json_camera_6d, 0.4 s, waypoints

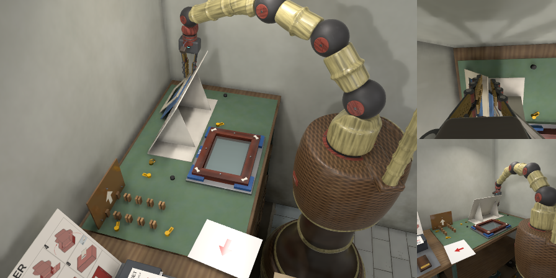R -89 -316 1639, -4 70 71, 96 22 -17, 21. Base. Camera 1035, -3 -72 -69
{"arm": {"position": [-0.089, -0.316, 1.639], "rotation": [0.272, -0.676, 0.685, 0.961, 0.220, -0.165], "gripper": 0.021}, "base": [0.000, 0.000, 0.000]}

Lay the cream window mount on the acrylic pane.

{"arm": {"position": [-0.094, -0.313, 1.644], "rotation": [0.272, -0.676, 0.685, 0.961, 0.220, -0.164], "gripper": 0.021}, "base": [0.000, 0.000, 0.000]}
